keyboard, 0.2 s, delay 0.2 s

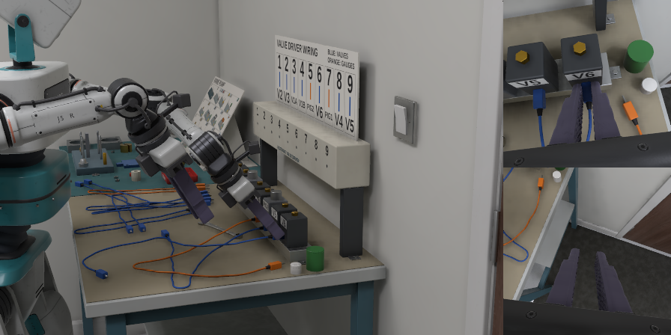R -99 416 1319, 44 87 23, 46 0 -89, 23. L 47 562 1632, 58 80 16, 28 0 -96, 13. Base. Camera 626, 0 24 97, 100 2 0

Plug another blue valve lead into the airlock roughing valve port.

L> z10
